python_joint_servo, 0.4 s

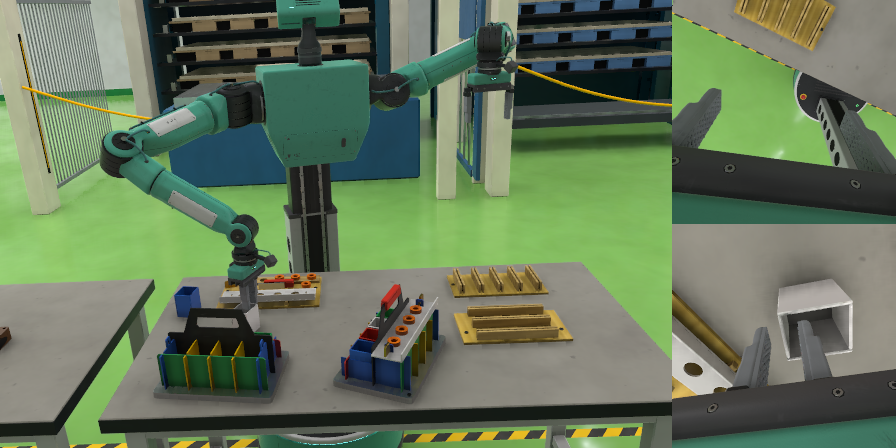R joints 77 54 -119 112 -114 59 16, 448 -286 73, -1 -1 -100, 78 -63 0, 26. L joints 14 109 2 125 115 -93 34, 377 438 500, 0 0 -100, 0 -100 0, 110. Torso joints 838. Base. Camera 1919 -369 815, -92 21 -34, 24 97 -5
right.servo_j([1.350, 0.944, -2.070, 1.960, -1.998, 1.024, 0.280])
right.gripper.move(0.026)
left.servo_j([0.252, 1.910, 0.043, 2.183, 2.015, -1.620, 0.587])
left.gripper.move(0.110)
torso.move(0.838)
base.move(0.000, 0.000, 0.000)

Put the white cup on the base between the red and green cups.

right.servo_j([1.342, 0.939, -2.071, 1.952, -2.004, 1.019, 0.281])
right.gripper.move(0.000)
